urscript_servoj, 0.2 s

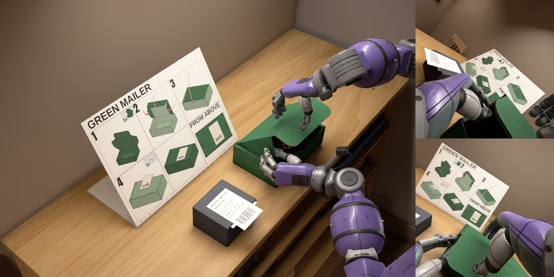R joints 100 24 -68 106 40 -96 74, 553 -9 183, 2 7 -100, 100 -7 2, 60, tips 15 10 124, 21 84 125, 4 84 125, -12 85 121. L joints 45 23 -52 110 -48 -66 158, 567 57 108, 85 -49 -17, -50 -87 0, 3, tips 16 -37 125, 22 -55 126, 5 -55 125, -12 -50 121. Torso joints 410. Base. Camera 150 934 1035, 42 -60 -68, -82 -58 0
servoj([1.7397, 0.4104, -1.1800, 1.8494, 0.7047, -1.6787, 1.2946]) # right
rq_move(97) # right
set_thumb([0.015, 0.010, 0.124]) # right
set_index([0.021, 0.084, 0.125]) # right
set_middle([0.004, 0.084, 0.125]) # right
set_ring([-0.012, 0.085, 0.121]) # right
servoj([0.7875, 0.4019, -0.9033, 1.9203, -0.8318, -1.1517, 2.7555]) # left
rq_move(248) # left
set_thumb([0.016, -0.037, 0.125]) # left
set_index([0.022, -0.055, 0.126]) # left
set_middle([0.005, -0.055, 0.125]) # left
set_ring([-0.012, -0.050, 0.121]) # left
set_torso([0.410])
set_base([0.000, 0.000, 0.0000])

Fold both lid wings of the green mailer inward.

servoj([1.7429, 0.3570, -1.2069, 1.7614, 0.7238, -1.7092, 1.2630]) # right
rq_move(98) # right
set_middle([0.004, 0.085, 0.125]) # right
set_ring([-0.012, 0.084, 0.121]) # right
servoj([0.7883, 0.4054, -0.9032, 1.9206, -0.8253, -1.1475, 2.7532]) # left
rq_move(241) # left
set_thumb([0.016, -0.036, 0.125]) # left
set_index([0.022, -0.057, 0.126]) # left
set_middle([0.005, -0.057, 0.125]) # left
set_ring([-0.012, -0.053, 0.121]) # left
set_base([0.000, 0.000, 0.0001])
